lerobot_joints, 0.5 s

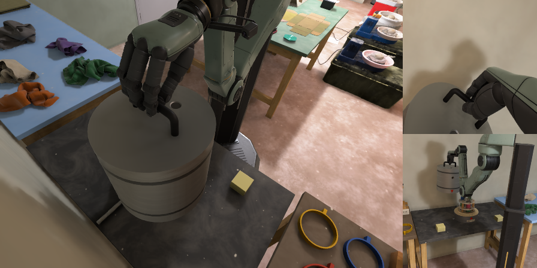R joints 49 40 126 1 -98 0, 513 -466 557, 34 -37 -87, 57 -65 50, 3, tips 20 42 149, 28 65 150, 6 64 149, -16 64 145. Torso joints 668. Base. Camera 794 -463 816, -60 20 -78, 23 97 8
{"j1.pos": 49.2, "j2.pos": 39.7, "j3.pos": 125.6, "j4.pos": 0.9, "j5.pos": -98.2, "j6.pos": 0.0, "grip.pos": 3, "thumb_x.pos": 20.5, "thumb_y.pos": 42.1, "thumb_z.pos": 148.7, "index_x.pos": 28.0, "index_y.pos": 65.2, "index_z.pos": 149.7, "middle_x.pos": 5.9, "middle_y.pos": 64.1, "middle_z.pos": 149.2, "ring_x.pos": -15.7, "ring_y.pos": 63.7, "ring_z.pos": 145.4, "t1.pos": 668.2, "forward.pos": 0.0, "left.pos": 0.0, "turn_left.pos": 0.0}

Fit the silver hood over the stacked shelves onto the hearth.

{"j1.pos": 62.0, "j2.pos": 38.6, "j3.pos": 134.1, "j4.pos": 13.1, "j5.pos": -106.0, "j6.pos": -1.6, "grip.pos": 0, "thumb_x.pos": 21.2, "thumb_y.pos": 67.9, "thumb_z.pos": 139.0, "index_x.pos": 26.8, "index_y.pos": 51.9, "index_z.pos": 144.0, "middle_x.pos": 6.0, "middle_y.pos": 59.9, "middle_z.pos": 147.1, "ring_x.pos": -15.4, "ring_y.pos": 60.5, "ring_z.pos": 144.1, "t1.pos": 668.6, "forward.pos": 0.0, "left.pos": 0.0, "turn_left.pos": 0.0}
